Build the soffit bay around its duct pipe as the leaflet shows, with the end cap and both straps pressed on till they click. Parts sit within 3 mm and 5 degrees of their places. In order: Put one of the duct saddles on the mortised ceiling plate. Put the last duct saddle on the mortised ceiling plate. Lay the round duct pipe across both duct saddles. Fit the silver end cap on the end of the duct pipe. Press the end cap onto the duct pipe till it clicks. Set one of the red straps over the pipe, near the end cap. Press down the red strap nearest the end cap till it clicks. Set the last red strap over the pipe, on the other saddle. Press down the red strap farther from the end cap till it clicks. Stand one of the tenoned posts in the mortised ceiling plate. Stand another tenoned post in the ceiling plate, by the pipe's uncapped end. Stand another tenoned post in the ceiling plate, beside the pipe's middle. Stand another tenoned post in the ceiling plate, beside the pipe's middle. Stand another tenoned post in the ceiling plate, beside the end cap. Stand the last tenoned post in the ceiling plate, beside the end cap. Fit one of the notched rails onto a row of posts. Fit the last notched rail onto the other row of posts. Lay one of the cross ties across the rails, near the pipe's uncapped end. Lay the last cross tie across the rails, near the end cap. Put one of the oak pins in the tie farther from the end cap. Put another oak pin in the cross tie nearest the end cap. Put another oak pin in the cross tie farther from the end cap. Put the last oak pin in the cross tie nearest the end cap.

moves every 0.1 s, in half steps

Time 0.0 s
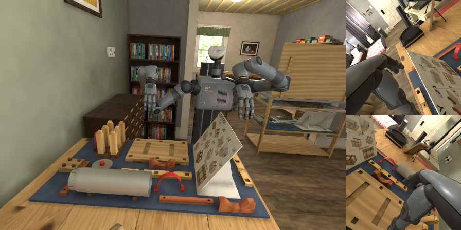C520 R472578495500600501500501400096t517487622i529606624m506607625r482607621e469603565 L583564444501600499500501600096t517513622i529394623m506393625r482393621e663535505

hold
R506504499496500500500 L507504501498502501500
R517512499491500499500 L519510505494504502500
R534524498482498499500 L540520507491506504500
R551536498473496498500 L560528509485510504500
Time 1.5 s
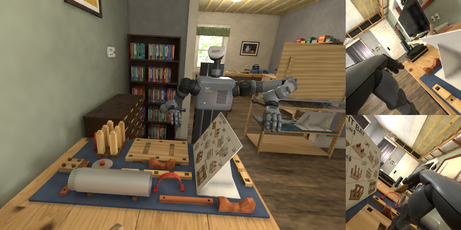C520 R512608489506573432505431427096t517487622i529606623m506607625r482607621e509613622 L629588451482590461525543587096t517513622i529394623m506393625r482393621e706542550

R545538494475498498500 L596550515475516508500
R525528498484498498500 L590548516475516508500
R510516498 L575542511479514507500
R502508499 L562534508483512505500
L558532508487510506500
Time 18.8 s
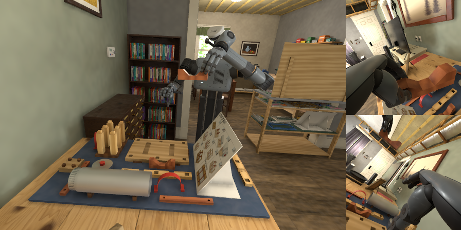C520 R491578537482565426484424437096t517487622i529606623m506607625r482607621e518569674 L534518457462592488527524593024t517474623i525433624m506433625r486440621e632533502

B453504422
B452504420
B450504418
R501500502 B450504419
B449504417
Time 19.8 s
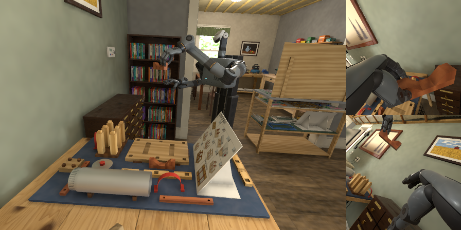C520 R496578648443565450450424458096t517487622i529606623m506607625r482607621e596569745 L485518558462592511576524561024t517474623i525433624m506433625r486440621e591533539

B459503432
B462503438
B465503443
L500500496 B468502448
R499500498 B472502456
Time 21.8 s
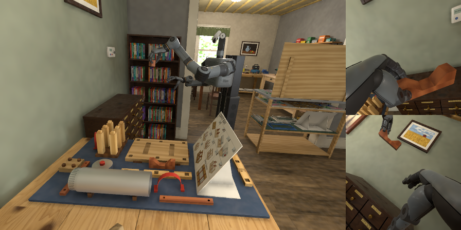C520 R496578693430565472439424477096t517487622i529606623m506607625r482607621e624571749 L457517612468592523592524532024t517474623i525433624m506433625r486440621e549533558

B568499494
B570499496
B571498496
B571498497
B570498498
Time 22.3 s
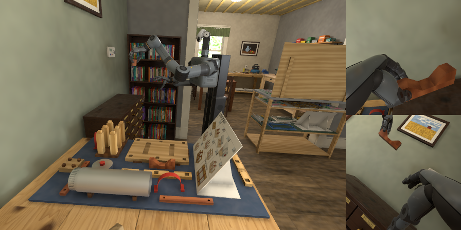C520 R460578685429565473439424477096t517487622i529606623m506607625r482607621e589571739 L420517604468592524592524531024t517474623i525433624m506433625r486440621e512533549

B568499501
B565499501
B561499501
B557499501
B551499502
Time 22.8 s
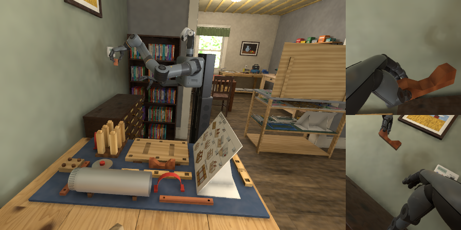C520 R427578676429566473438424478096t517487622i529606623m506607625r482607621e556571730 L386518595469592524592524531024t517474623i525433624m506433625r486440621e478533540

B544499502
B537499502
B529499502
B521499502
B512499502
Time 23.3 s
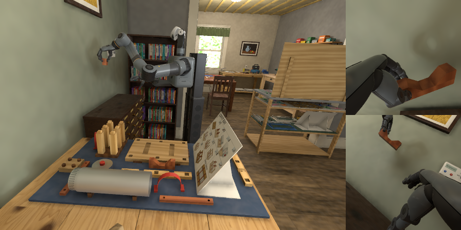C520 R409578671430566473438425478096t517487622i529606623m506607625r482607621e538571725 L368518590469592524592523531024t517474623i525433624m506433625r486440621e460533536

hold
B502499505
B505499512
B509499521
L494504496 B512500531
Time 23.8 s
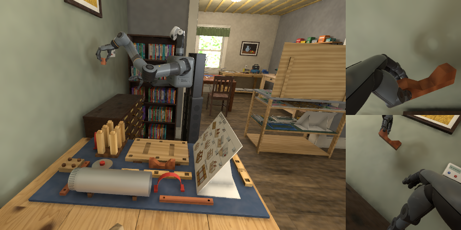C520 R406578667430565471440424476096t517487622i529606623m506607625r482607621e532571724 L368517585467592523591524534024t517474623i525433624m506433625r486440621e461533532

R496502495 L495504493 B515500540
B518500549
B521500555
L502498499 B523501564
L499500498 B525501571
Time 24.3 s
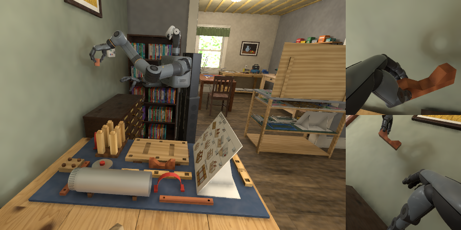C520 R393578642436565459444424466096t517487622i529606623m506607625r482607621e507571720 L369517555464592517584524549024t517474623i525433624m506433625r486440621e470533520

R498502496 B528502577
R500500496 L502500495 B530502581
B531503585
B532503586
L503498501500498500500 B533503588
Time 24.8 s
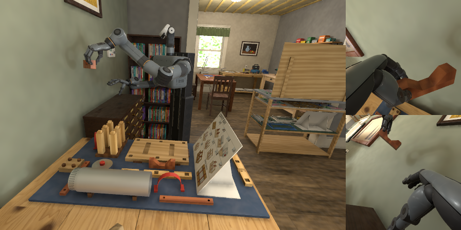C520 R381578598450565443456424451096t517487622i529606623m506607625r482607621e470572705 L383518507461592506567524570024t517474623i525433624m506433625r486440621e490533502

B533503588
B534504589
B533504587
B533503584
B532503580
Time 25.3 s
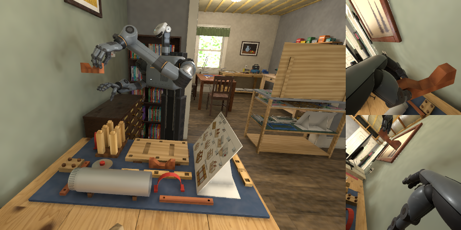C520 R383578547471565430474424440096t517487622i529606623m506607625r482607621e435572677 L414518462461592494541524588024t517474623i525433624m506433625r486440621e517533491

B530503577
B528503573
B527503566
B525503560
B522502553
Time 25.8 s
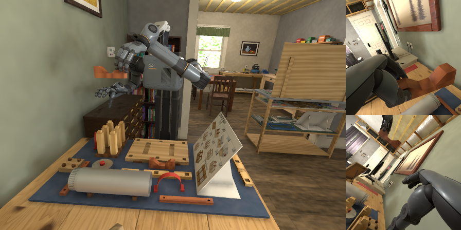C520 R398578507490565425491424435096t517487622i529606623m506607625r482607621e413572645 L450518433464592483516524596024t517474623i525433624m506433625r486440621e542533488

B520502546
L497498503 B517502540
R499498503 B513502533
B510501525
B507501517
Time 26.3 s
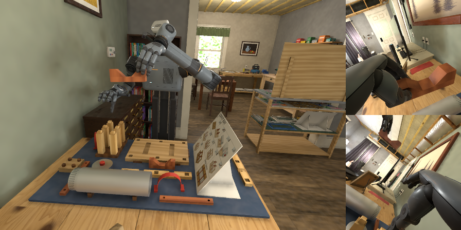C520 R410578487501566424500424434096t517487622i529606623m506607625r482607621e405572626 L472518421467592479502523597024t517474623i525433624m506433625r486440621e554533488

R498500505 L495498504500502500500 B504501510
R497500503
hold
L501498502
hold
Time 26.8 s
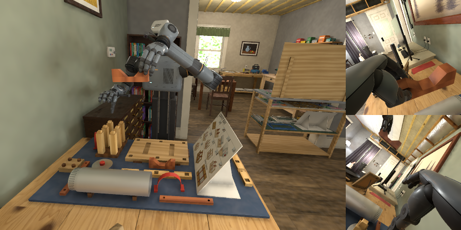C520 R411578485502565424501424435096t517487622i529606623m506607625r482607621e402571624 L473517420467592478502524597024t517474623i525433624m506433625r486440621e555533488

hold
hold
hold
hold
L508508508500506500500 B500500500
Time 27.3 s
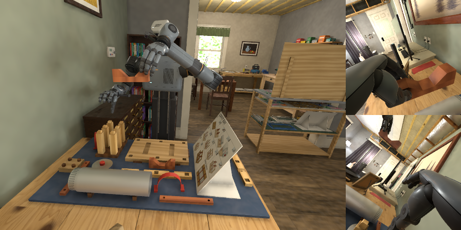C520 R411578485502565424501424435096t517487622i529606623m506607625r482607621e402571624 L474518420467592478502524597024t517474623i525433624m506433625r486440621e556533489

L518518516498512501500
L532530530499522503500
L542544541500532504500
L549556553498540505500
L550566561497546503500
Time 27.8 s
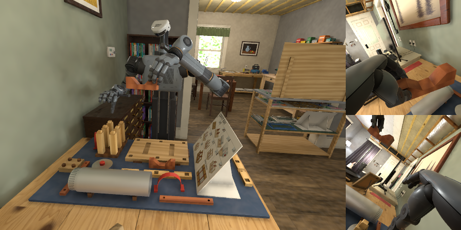C520 R411578485502565424501424435096t517487622i529606623m506607625r482607621e402571624 L483529431460591487527526593024t517474623i525433624m506433625r486440621e570544497

L547574565497550503500
L541576565498554505500
L530578565498556505500
L517580565498556505500
L498582562500556504500
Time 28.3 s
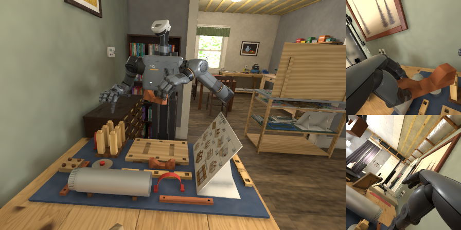C520 R411578485502565424501424435096t517487622i529606623m506607625r482607621e402571624 L491550449455589506567529568024t517474623i525433624m506433625r486440621e585558516

L478580560499558503500
L455578552497554503500
L438574544498550505500
L435574537499544503500
L440574532499536503500
